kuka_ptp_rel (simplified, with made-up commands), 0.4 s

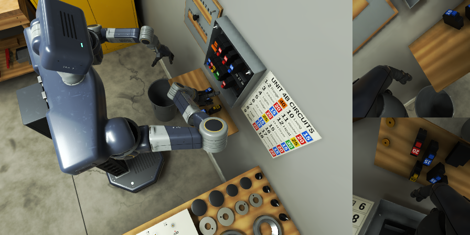R joints 19 94 -117 105 35 -75 -57, 555 -106 1105, 97 -24 -5, -2 14 -99, 96, tips 15 -11 123, 24 106 124, 6 107 126, -10 41 62, -22 39 57. L joints 73 59 -89 113 48 -81 34, 430 259 1027, -21 0 -98, -98 3 21, 96, tips 15 12 123, 23 -104 125, 6 -106 125, -10 -40 66, -22 -39 59. Torso joints 716. Base. Camera 141 -443 1989, 20 34 -92, 90 -44 3

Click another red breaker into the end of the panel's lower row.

R: PTP_REL {A1 5.66, A2 -8.41, A3 2.09, A4 3.11, A5 -1.94, A6 -11.03, A7 24.43}
R: SET_thumb({thumb_x 0.5, thumb_y -0.9, thumb_z 0.5})
R: SET_ring({ring_x 0.1, ring_y -0.3, ring_z 0.9})
R: SET_little({little_x 0.0, little_y -0.1, little_z 1.0})
L: PTP_REL {A1 0.01, A2 0.08, A3 0.12, A4 0.10, A5 0.12, A6 -0.11, A7 0.01}
SET_torso({t1 -0.9})
